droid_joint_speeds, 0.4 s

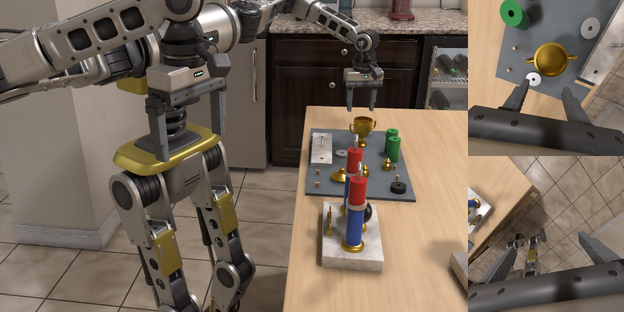R joints 115 66 -90 104 -74 109 -139, 393 -320 366, 0 0 -100, 0 -100 0, 110. L joints 72 107 -94 102 -90 68 -55, 247 559 120, -1 1 -100, -77 -64 0, 58. Torso joints 464. Camera 886 -790 668, -59 68 -44, 76 65 -3

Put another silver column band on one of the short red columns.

[0.00, 0.00, 0.00, 0.00, 0.00, 0.00, 0.00, 0.00, -0.15, -0.30, -0.33, -0.60, 0.25, -0.48, -0.38, 0.47, 0.000]
